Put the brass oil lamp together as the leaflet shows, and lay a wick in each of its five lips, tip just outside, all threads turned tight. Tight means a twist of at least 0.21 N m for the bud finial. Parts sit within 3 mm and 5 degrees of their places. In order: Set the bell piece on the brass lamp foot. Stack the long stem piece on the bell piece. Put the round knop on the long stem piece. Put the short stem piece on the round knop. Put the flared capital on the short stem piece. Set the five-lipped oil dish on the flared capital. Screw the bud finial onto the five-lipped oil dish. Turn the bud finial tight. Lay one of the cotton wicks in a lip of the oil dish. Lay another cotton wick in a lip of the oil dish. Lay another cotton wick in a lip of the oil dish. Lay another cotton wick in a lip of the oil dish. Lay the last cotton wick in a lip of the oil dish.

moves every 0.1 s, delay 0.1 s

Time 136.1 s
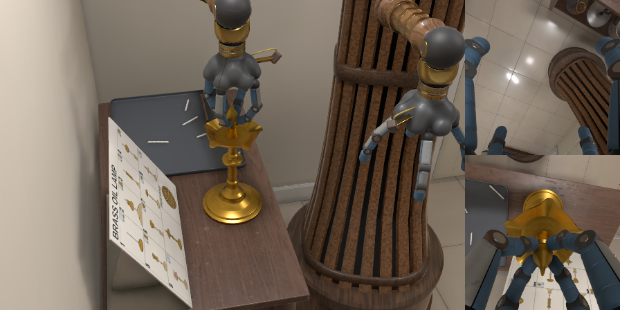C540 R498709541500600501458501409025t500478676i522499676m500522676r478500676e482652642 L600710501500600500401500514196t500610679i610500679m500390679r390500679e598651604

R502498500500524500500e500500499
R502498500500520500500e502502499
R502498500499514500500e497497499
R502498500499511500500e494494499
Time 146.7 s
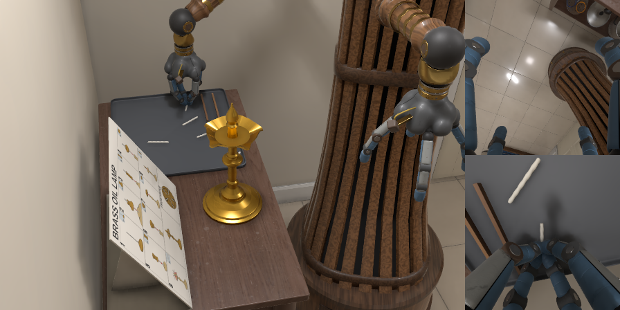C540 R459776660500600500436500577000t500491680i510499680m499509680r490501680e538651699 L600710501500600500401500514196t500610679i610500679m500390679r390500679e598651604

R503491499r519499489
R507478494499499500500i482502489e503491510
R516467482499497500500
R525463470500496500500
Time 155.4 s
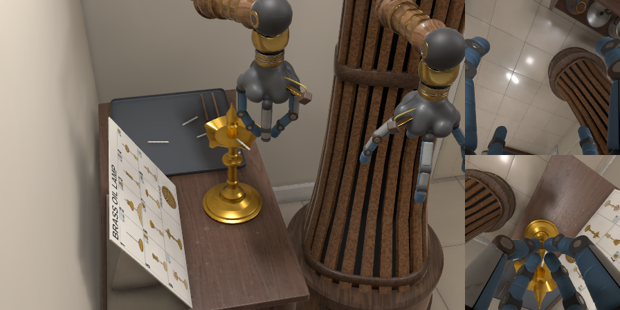C540 R517700515500600501400500508014t500483679i517500679m500517679r483500679e478650610 L600710500500600500401500514196t500610679i610500679m500390679r390500679e598651605

R500500560500481500500e486484555
R495504565500482500500e488480563
R491508565501484499500e491476568
R486512564502485499500e494470570
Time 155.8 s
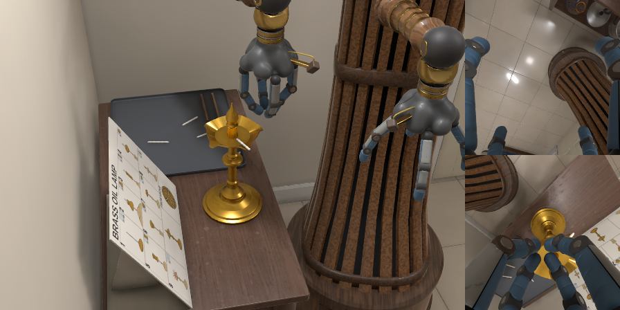C540 R518699537499600499402499478014t500483679i517500679m500517679r483500679e472644633 L599710501500600500401500514196t500610679i610500679m500390679r390500679e598651605

R480517561501486499500e498463569
R474521557501487499500e502462566
R468525552501489500500e509467559
R464528547501490500500e523483556
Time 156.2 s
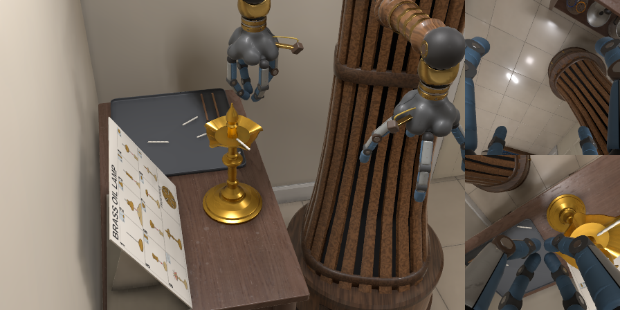C540 R509707566500600499411500454014t500483679i517500679m500517679r483500679e471629664 L600710501500600500401500514196t500610679i610500679m500390679r390500679e598651604

R460531541501492500500e540507551
R459532535500493500500e551524542
R458534529500494500500e554534529
R455536526500494501500e553539515
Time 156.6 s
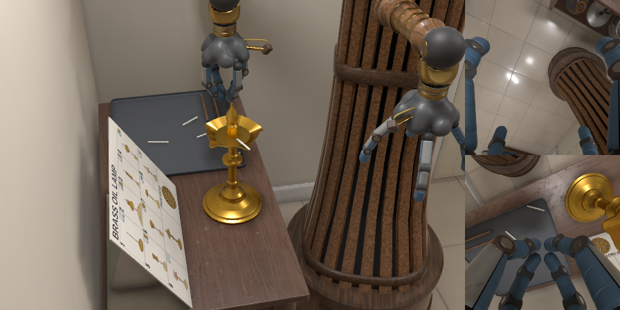C540 R491721584501600500418500443014t500483679i517500679m500517679r483500679e487629687 L600710501500600500401500514196t500610679i610500679m500390679r390500679e598651604

R453537523500495501500e549543502
R451538521501496501500e537538492
R452538520501496501500e512520488
R452538520500496502500e493505489
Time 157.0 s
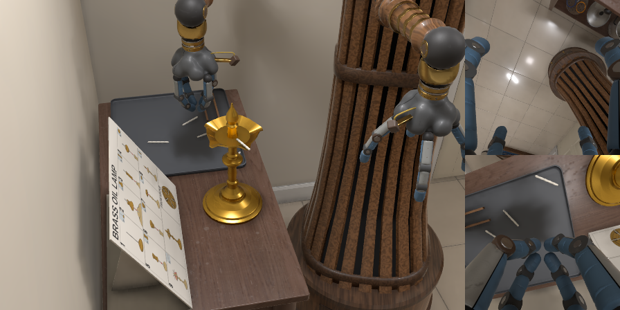C540 R470738594501600500423501437014t500483679i517500679m500517679r483500679e507646689 L600710501500600500401500514196t500610679i610500679m500390679r390500679e598651604

R451538519500497502500e485501487
R451537519500497501500
R456534517500496501500
R463532514499497502500
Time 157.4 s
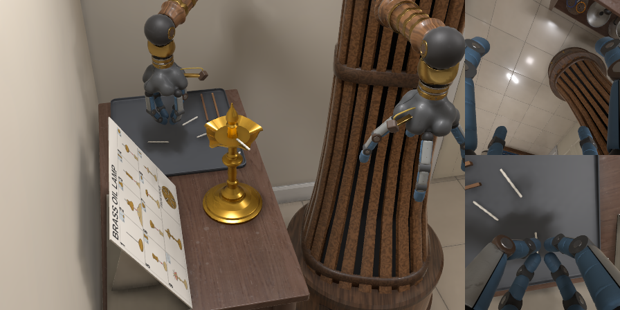C540 R450753602501600500426501433014t500483679i517500679m500517679r483500679e502647683 L599710501500600500401500514196t500610679i610500679m500390679r390500679e598651604

R478529508
R492524503500499502500
R499514499
hold
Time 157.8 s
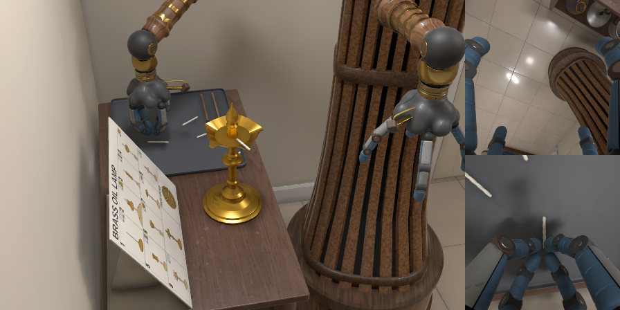C540 R437769607501600500429501430014t500483679i517500679m500517679r483500679e499650677 L600710501500600500401500514196t500610679i610500679m500390679r390500679e598651604

hold
hold
R501499501
hold
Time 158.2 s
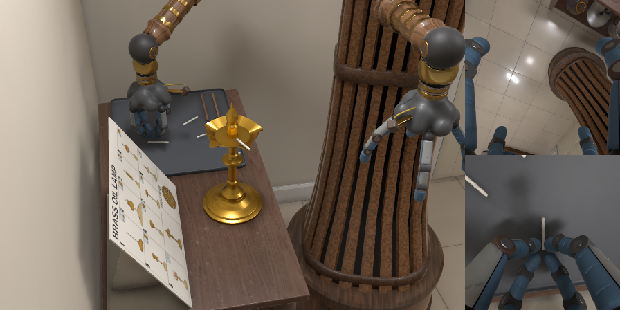C540 R437770607500600500429500430014t500483679i517500679m500517679r483500679e499651676 L600710501500600500401500514196t500610679i610500679m500390679r390500679e598651604

R501503500
R502510499
R502515499
R501515499
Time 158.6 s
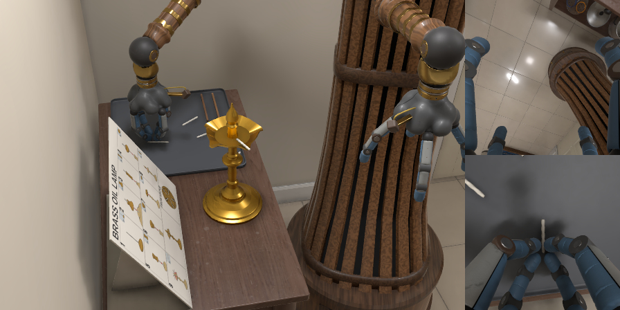C540 R437773607500600500429500430014t500483679i517500679m500517679r483500679e499652675 L600710501500600500401500514196t500610679i610500679m500390679r390500679e598651604

R501511500
hold
R501501502t500499500
hold
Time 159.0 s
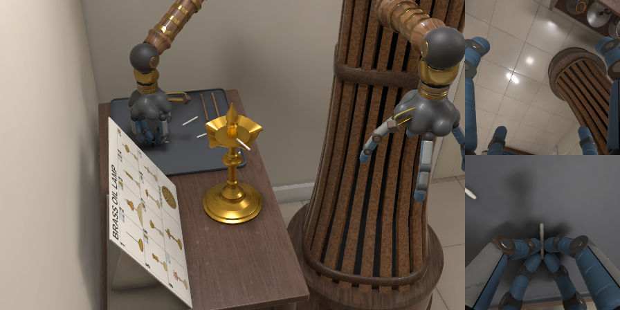C540 R437777606500600500429500430014t500484679i517500679m500517679r483500679e499653672 L600710501500600500401500514196t500610679i610500679m500390679r390500679e598651604

R501501501i501500500
Rt500504500i496500500m500496500r504500500
hold
Rt500504500i496500500m500496500r504500500
Rt500504500i495500500m500495500r505500500
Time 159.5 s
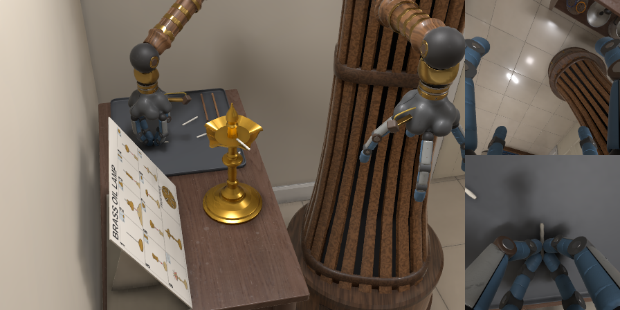C540 R437777606500600500429500430008t500487679i514500679m500515679r486500679e499653672 L600710501500600500401500514196t500610679i610500679m500390679r390500679e598651604

Rt500504500
Rt500505500i495500500m500495500r505500500
Rt500500499i499500500m500494500r506500500
Rt500503498i496500498m500496498r504500498
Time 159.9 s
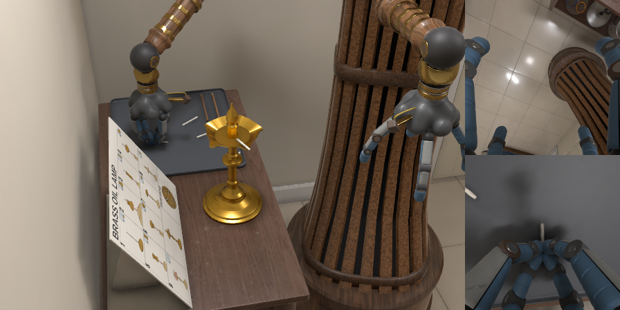C540 R437777606500600500429500430003t500489680i511500680m500512680r488500680e499653672 L600710501500600500401500514196t500610679i610500679m500390679r390500679e598651604

Rt500507496i491501494m500492494r509500494
hold
Ri490501495m500491495
Rt500507496i490501494m500490494r510499494
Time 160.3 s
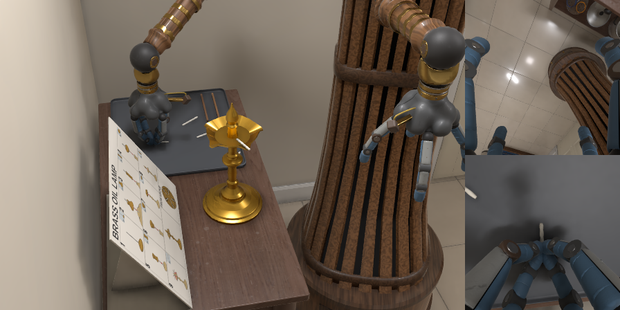C540 R436777607500600500429500430001t500490679i510499679m500511679r490501679e499653672 L600710501500600500401500514196t500610679i610500679m500390679r390500679e598651604

Rt500508496i488501494m501489494r511499494
Ri488501493m501487493r513499493
Rt500509495i486501492m501486492r514499492
R502496500t500510494i485501491m501485491r515499491
R505485500i484501491m501484491r516499491
R513472498500499500500t500510494
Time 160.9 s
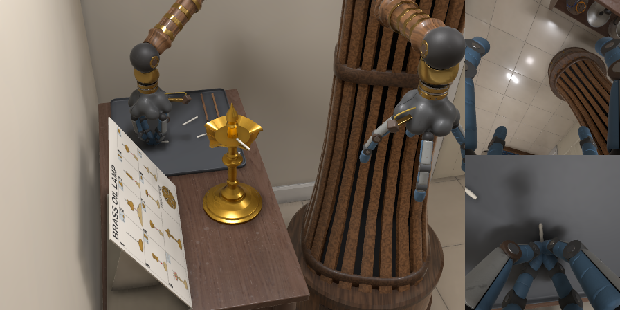C540 R437776606500600500429500430000t500491679i510499679m500510679r489501679e499653672 L600710501500600500401500514196t500610679i610500679m500390679r390500679e598651604

R527462493500498500500e505488522
R539457489500498500500r516499490
R545455488500498499500
R547455486500498499500
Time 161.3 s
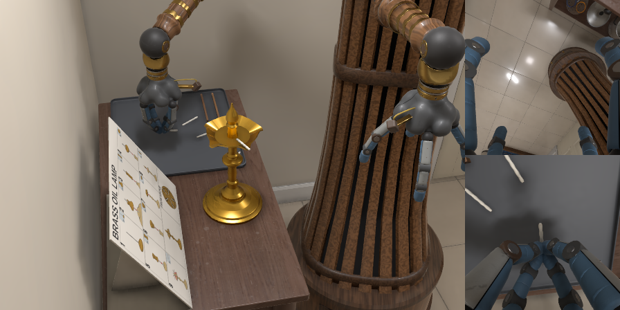C540 R447761603499600500430499428000t500491679i509499679m500510679r490501679e503649682 L600710501500600500401500514196t500610679i610500679m500390679r390500679e598651604

R547456484500498499500
R548457482500498499500e504493510
R548458482500497499500e501494507
R548458480e500498502
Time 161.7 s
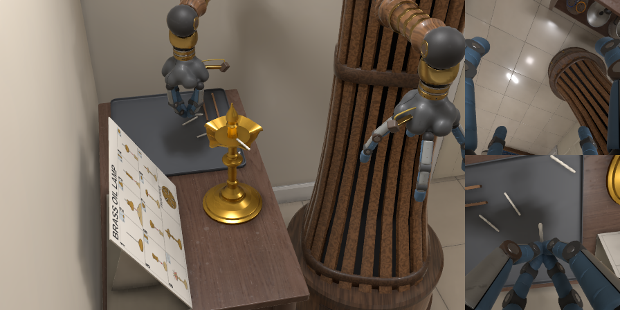C540 R467742597499600500432499426000t500491679i509499679m500510679r490501679e508646690 L600710501500600500401500514196t500610679i610500679m500390679r390500679e598651604

R548458478500498499500e498502496
R548460476501497499500e495506489
R548462472e492511482
R547464468500498499500
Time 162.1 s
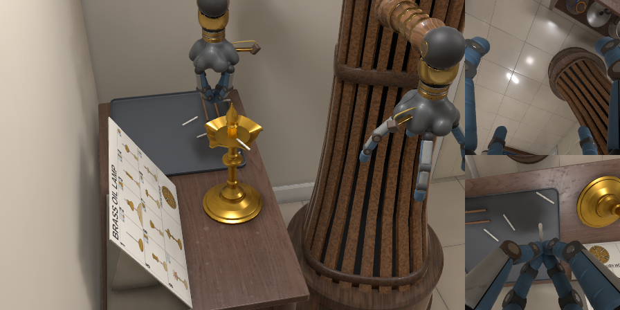C540 R488724587499600500435499424000t500491679i509499679m500510679r490501679e508646690 L600710501500600500401500514196t500610679i610500679m500390679r390500679e598651604

R545467463500498499500
R541474456500498499500
R535483448e490533438
R529490444501498499500e494533431
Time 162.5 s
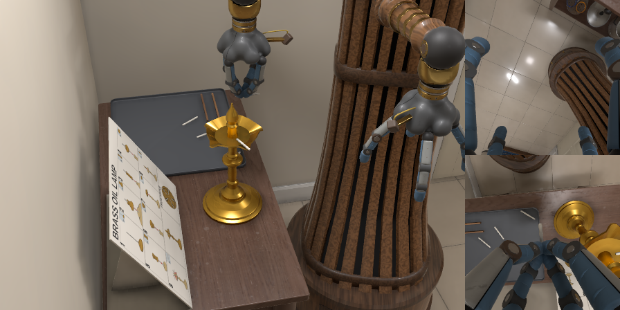C540 R507710571499600499437499422000t500491679i509499679m500510679r490501679e504656674 L600710501500600500401500514196t500610679i610500679m500390679r390500679e598651604

R523496443e502530431
R517499449e503521441
R508499462e492507459
R498499479499499501500e480493479
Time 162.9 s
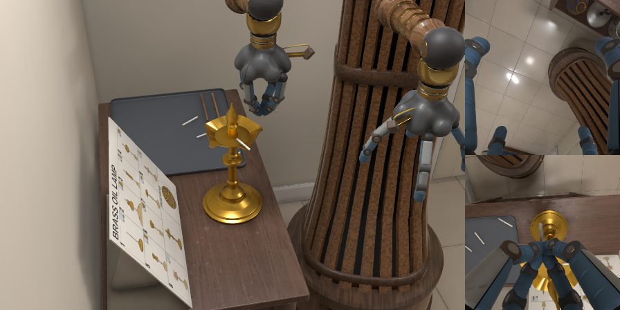C540 R516708549501600501439501421000t500491679i509499679m500510679r490501679e504668645 L599710501500600500401500514196t500610679i610500679m500390679r390500679e598651604

R485500497e473483500
R479503507e471478513
R483511507e474478513
R491514503e480483508
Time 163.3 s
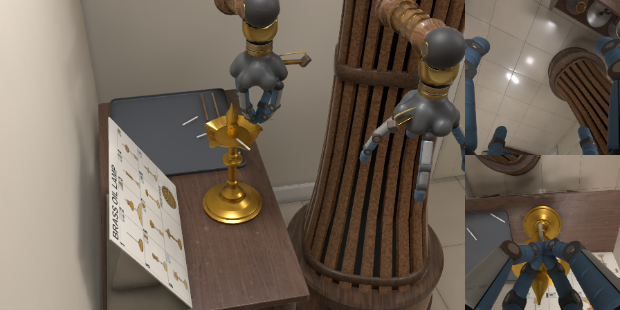C540 R513708542500600501439501420000t500491679i509499679m500510679r490501679e494663641 L600710501500600500401500514196t500610679i610500679m500390679r390500679e598651605

R497508500499500500500e490491503
hold
hold
hold
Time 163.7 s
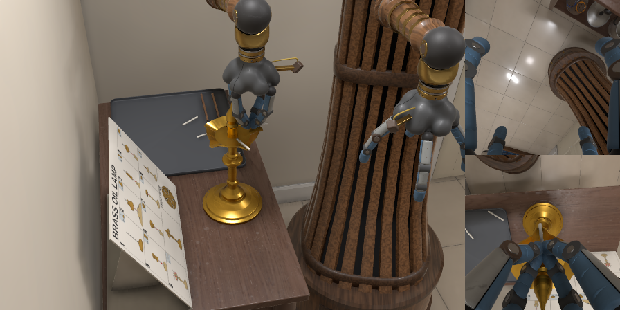C540 R509713542500600500439500420000t500491679i509499679m500510679r490501679e489658643 L600710501500600500401500514196t500610679i610500679m500390679r390500679e598651604

R499502502
R498505502
R499505502
R501503501
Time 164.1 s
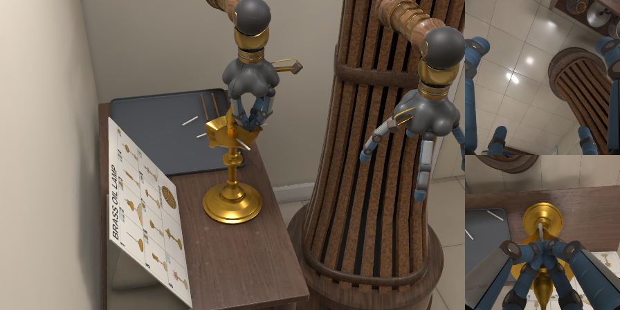C540 R508714543500600500439500420000t500491679i509499679m500510679r490501679e489658644 L600710501500600500401500514196t500610679i610500679m500390679r390500679e598651604

R502501501
R502500501
hold
hold
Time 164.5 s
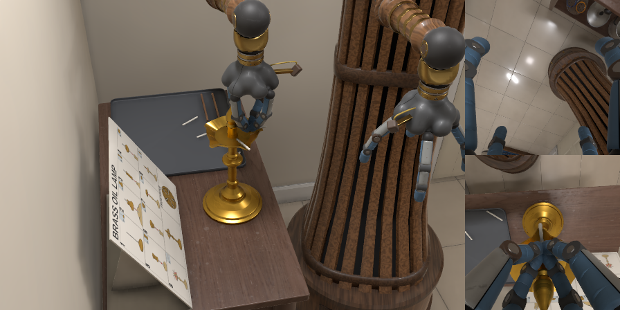C540 R508715543500600500439500420000t500491679i509499679m500510679r490501679e489658644 L600710501500600500401500514196t500610679i610500679m500390679r390500679e598651604

hold
Rt500506496i490501493m500490493r511499493
Rt500498498i500501497m500499497r501499497
R502497501t500493500i507501500m500506500r494499500
R504490501t500493500i507501500m500507500r494499500e488491497
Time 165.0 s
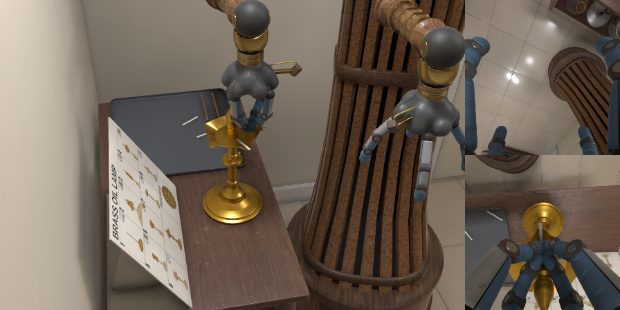C540 R508715543500600500439500420002t500489678i511499678m500511678r488501678e489658644 L600710501500600500401500514196t500610679i610500679m500390679r390500679e598651604

R509483501500499500500t500495501e479484494
R523483499500496501500e486491488
R540488497500492500500e503508483
R555496497500487500500e511516479
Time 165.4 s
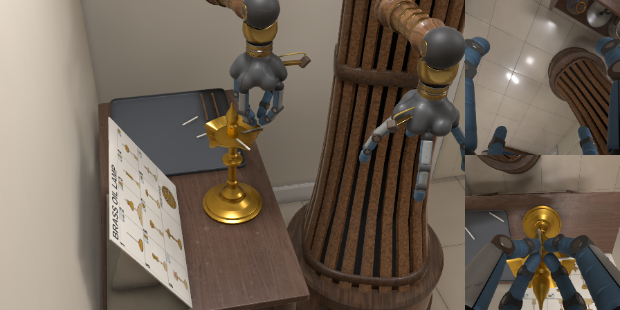C540 R515709542499600500443500418015t500483679i517500678m499517679r483500679e484654641 L599710501500600500401500514196t500610679i610500679m500390679r390500679e598651604

R562503500500485500500e509513477
R553508509500485500500e503505487
R537513520500486500500e497497503
R514518534500490500500e489485525
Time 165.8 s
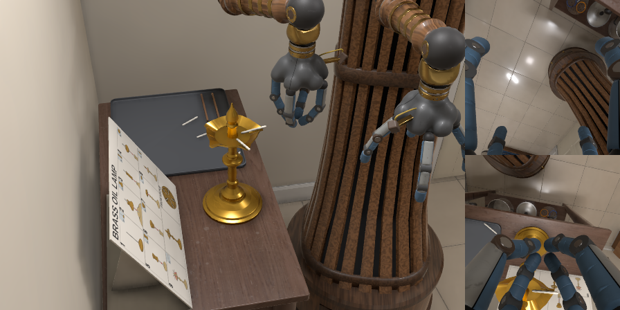C540 R539712544499600500462499407015t500483679i517500678m499518679r483500679e488659633 L600710501500600500401500514196t500610679i610500679m500390679r390500679e598651604

R492522546500493499500e482473544
R477524551500495499500e480465555
R468525550500497499500e484461557
R463526547500498499500e489459555
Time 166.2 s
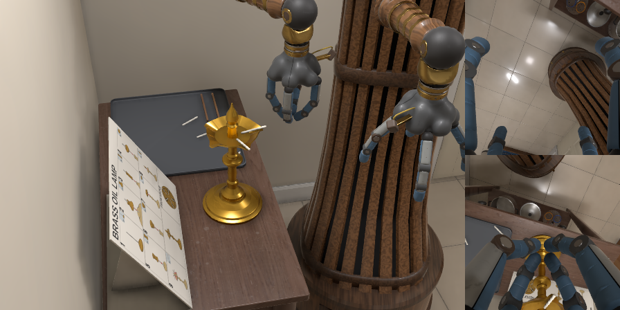C540 R534722564499600499472499404015t500483679i517500678m500518679r483500679e481649649 L599710501500600500401500514196t500610679i610500679m500390679r390500679e598651605

R461527545e493460549
R460528543501499500500e496463543
R459529541501498500500e499466536
R458530540e510477537
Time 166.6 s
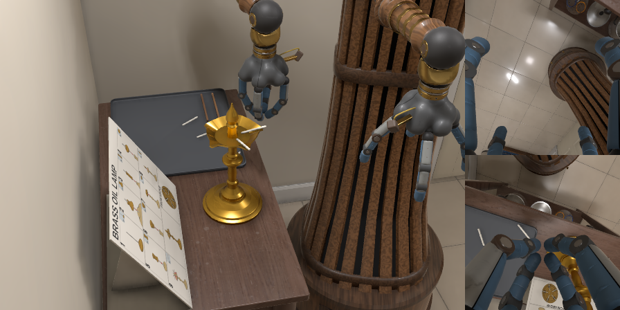C540 R518733580499600499474499403015t500483679i517500678m500518679r483500679e477632671 L600710501500600500401500514196t500610679i610500679m500390679r390500679e597651604

R456530539500499500500e525491541
R456530537e540506542
R456529537e550518537
R456530536500499500500e555526529
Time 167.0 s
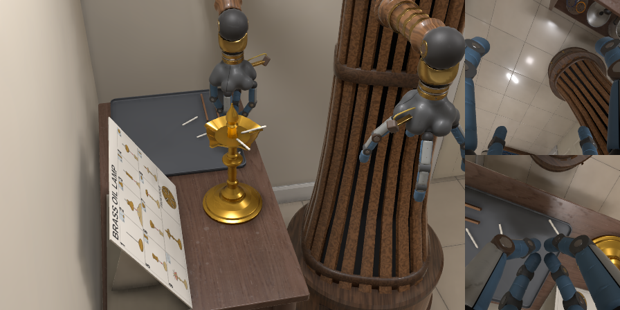C540 R498747597500600500476500403015t500483679i517500678m500518679r483500679e487627688 L599710501500600500401500514196t500610679i610500679m500390679r390500679e598651604

R457530535e554529519
R462528531500499501500e548530508
R469526525e542531500
R482525515e532529493
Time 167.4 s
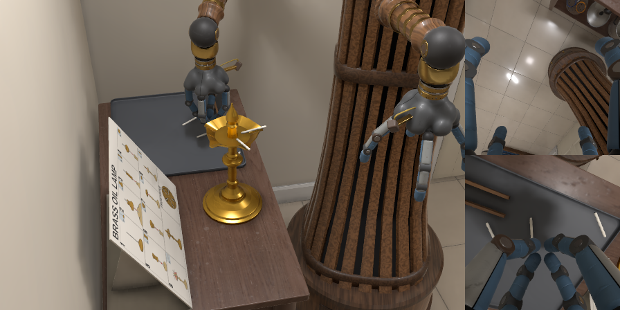C540 R479760612501600499478500403015t500483679i517500678m500518679r483500679e510639698 L600710501500600500401500514196t500610679i610500679m500390679r390500679e598651604

R494523506e517520490
R500513500
R502503499
hold
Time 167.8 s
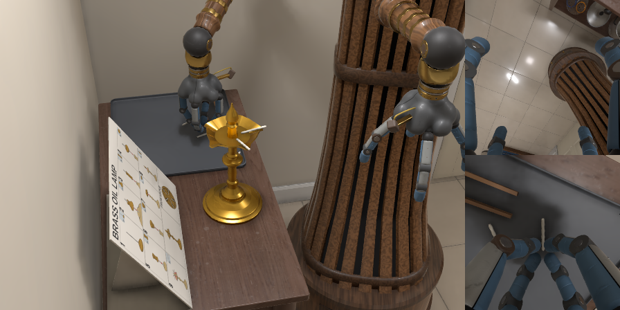C540 R474770616500600499478500403015t500483679i517500678m500518679r483500679e519648695 L600710501500600500401500514196t500610679i610500679m500390679r390500679e598651604

hold
R501508500500499501500
R500516499
R500516499
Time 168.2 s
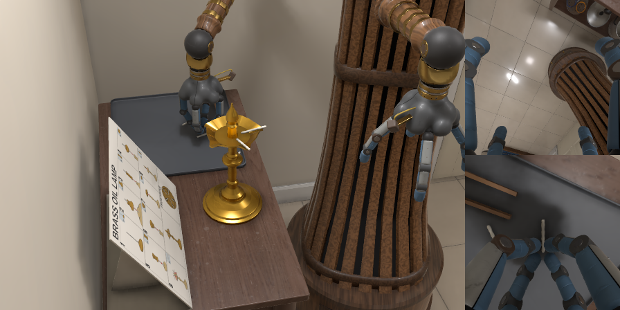C540 R474771616500600500478500402015t500483679i517500678m500518679r483500679e519648694 L600710501500600500401500514196t500610679i610500679m500390679r390500679e598651604

R500513499
R501507500
hold
hold
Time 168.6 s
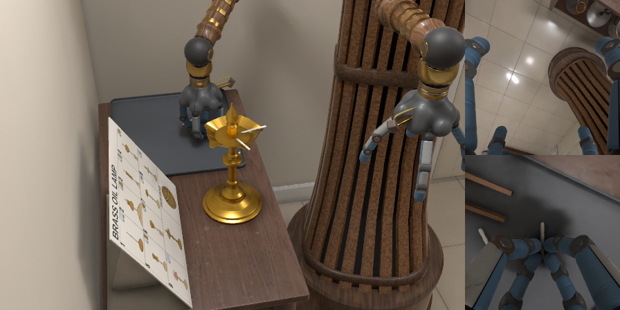C540 R473777615499600500479500402014t500484678i517500678m500517678r483500678e519651692 L600710501500600500401500514196t500610679i610500679m500390679r390500679e598651604

Rt500504501i496500501m500496501r504500501
hold
Rt500505500i495500500m500495500r505500500
Rt500506500i494500500m500494500r506500500
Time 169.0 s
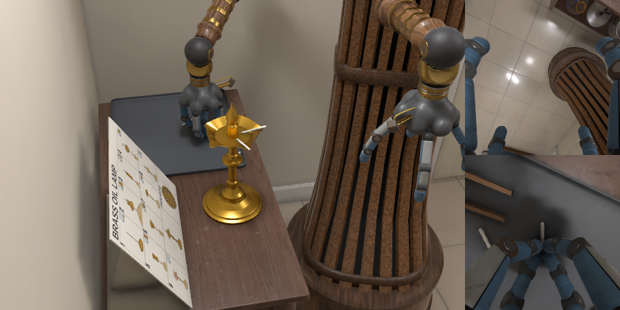C540 R473777615499600500479499402008t500487679i514500679m500514679r486500679e519651692 L600710501500600500401500514196t500610679i610500679m500390679r390500679e598651604

Ri494500500m500494500r506500500
Ri496500499m500494499r506500499
Rt500504498i495500497m500495497r505499497
Rt500507495i491501494m501491494r510499494
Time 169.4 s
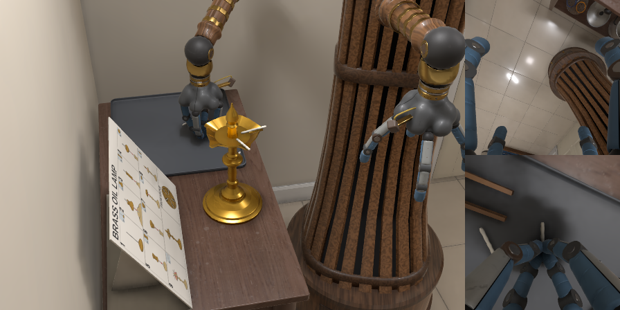C540 R473776615499600500479499402002t500489681i511499680m499511680r489501681e519651692 L600710501500600500401500514196t500610679i610500679m500390679r390500679e598651604

Rt500510495i488501493m501488493r513499493
Rt500510495i487501493m501487493r514499493
R502502501t500511495i486501493m501486493r515499493
Rt500511494i485501492m501485492r516499491
Rt500512493i484501490m501484490r517499490
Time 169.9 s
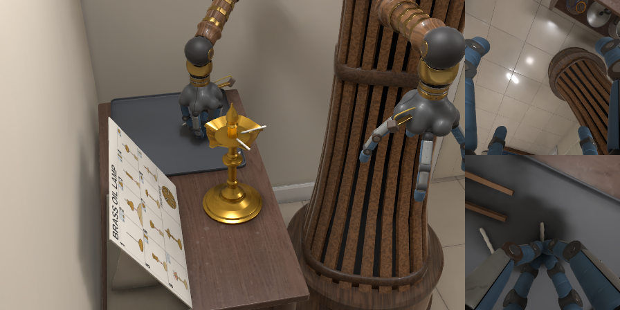C540 R473776615499600500479500402000t500491680i510499680m499511680r490501680e519651692 L600710501500600500401500514196t500610679i610500679m500390679r390500679e598651604

R502496500i483501489m501482489r518499489
R504484499500499499500t500513493
R508468494500496500500t500512493i483501490
R515455486500492500500
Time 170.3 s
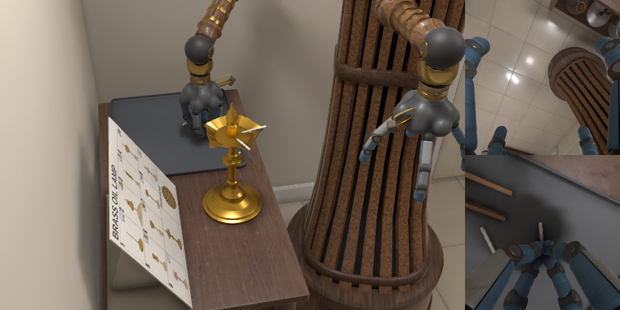C540 R474774615500600500479500402000t500492680i509499679m500510680r490502680e519650693 L599710501500600500401500514196t500610679i610500679m500390679r390500679e598651604

R521448480500490500500e500491509
R524445475500488500500e504497505
R526444473500486499500e507504500
R526445472500485499500e503505496
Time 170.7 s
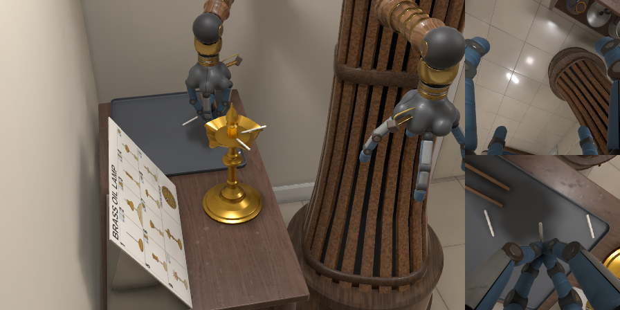C540 R482752607499600499493499400000t500492680i509499679m500510680r490502680e519645698 L600710501500600500401500514196t500610679i610500679m500390679r390500679e598651604

R527446471500485500500
R527447469500485500500
R528449466500484499500
R529452462501482499500
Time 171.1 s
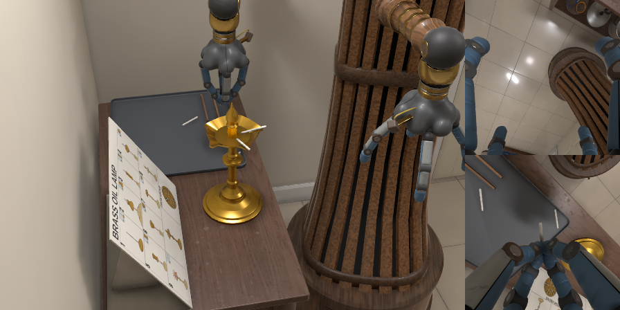C540 R493728594499600499516499401000t500492680i509499679m500510680r490502680e517646696 L600710501500600500401500514196t500610679i610500679m500390679r390500679e598651604

R529461458501480500500
R527474454500480500500
R518484451500481499500e468517448
R506488449500484499500e471516444
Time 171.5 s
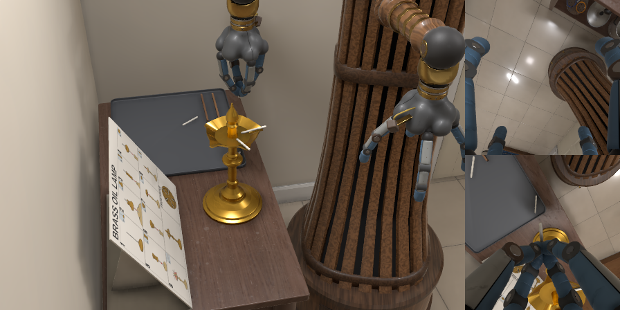C540 R503713579499600500540500408000t500492680i509499679m500510680r490502680e503651680 L600710501500600500401500514196t500610679i610500679m500390679r390500679e598651604

R493492454500490500500e472508450
R482496464499496500500e476500463
R482502475
R490511486
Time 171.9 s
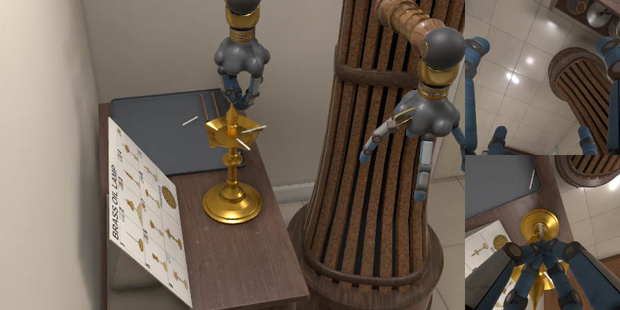C540 R502708556500600500557500418000t500492680i509499679m500510680r490502680e491655658 L600710501500600500401500514196t500610679i610500679m500390679r390500679e598651604

R497513494499500501500
R500506499
R501501501
hold
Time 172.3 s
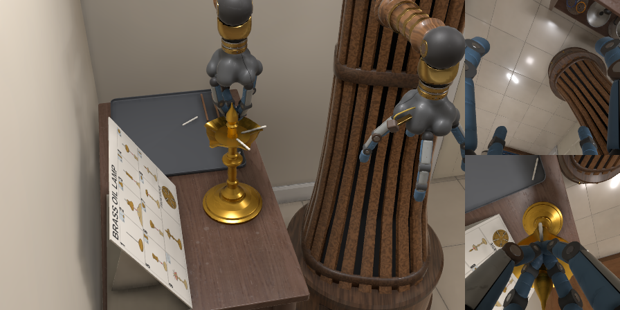C540 R499713551500600500558500418000t500492680i509499679m500510680r490502680e490656654 L600710501500600500401500514196t500610679i610500679m500390679r390500679e598651604

hold
R501499501
hold
R501502500
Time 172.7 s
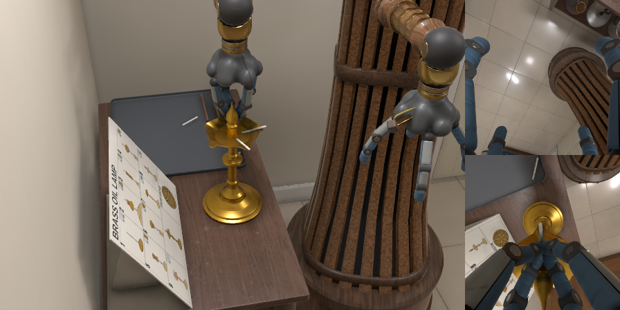C540 R499713551500600499557500418000t500492680i509499679m500510680r490502680e490656655 L600710501500600500401500514196t500610679i610500679m500390679r390500679e598651604

R501504500
R501505500500501500500
R501504500
hold
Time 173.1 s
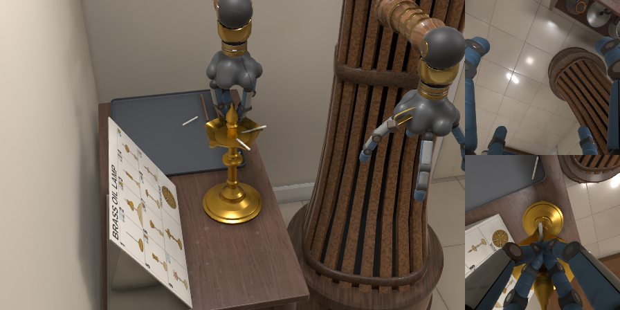C540 R499715551500600500557500418000t500492680i509499679m500510680r490502680e490656654 L600710501500600500401500514196t500610679i610500679m500390679r390500679e598651604

hold
hold
Rt500510494i485501491m500484491r516498490
Rt500503496i494501495m500493494r507498494
Rt500493500i504501499m500503498r497498498
